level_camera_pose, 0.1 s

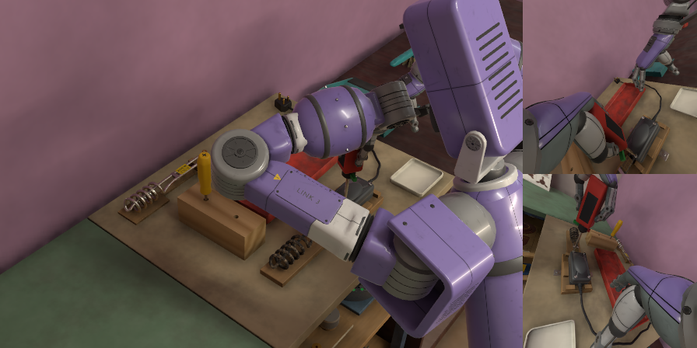R 320 943 1294, -1 100 0, -98 -1 -18, 96, tips 15 -12 123, 21 106 124, 4 106 125, -13 107 122. L 208 865 1105, 0 100 4, 43 3 -90, 35, tips 11 -24 124, 18 -73 125, 3 -75 126, -14 -67 121. Base. Camera 1926, 1 64 77, 100 -2 0
R580736574499600500402499482096t500500500i500500500m500500500r500500500 L552716526500600504543503410035t500500500i500500500m500500500r500500500 B500500500

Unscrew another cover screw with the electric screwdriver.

L552716526500600504543503410021t508444467i501532488m502523492r502505499
